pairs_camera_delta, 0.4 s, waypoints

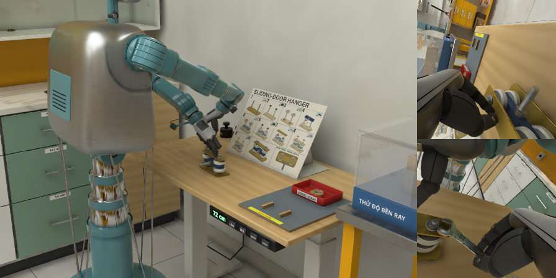R -2 7 2159, 0 97 24, -100 -1 4, 8, tips 15 35 124, 21 58 125, 4 58 125. L 26 50 2030, 41 78 47, -50 -25 83, 0, tips 16 -40 123, 16 -54 124, 7 -44 74. Base. Camera 749, 0 -95 -31

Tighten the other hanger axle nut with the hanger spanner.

R: position x=+2 y=+5 z=-3 rotation rx=+0.0 ry=-0.2 rz=+0.5 grip=-8 thumb thumb_x=+0 thumb_y=+17 thumb_z=-6 index index_x=+0 index_y=-11 index_z=-4 middle middle_x=+1 middle_y=-5 middle_z=-2 | L: position x=-2 y=+16 z=+13 rotation rx=+0.8 ry=-1.1 rz=+1.1 grip=+10 thumb thumb_x=+6 thumb_y=+7 thumb_z=+3 index index_x=-2 index_y=-17 index_z=+4 middle middle_x=+0 middle_y=+0 middle_z=+0
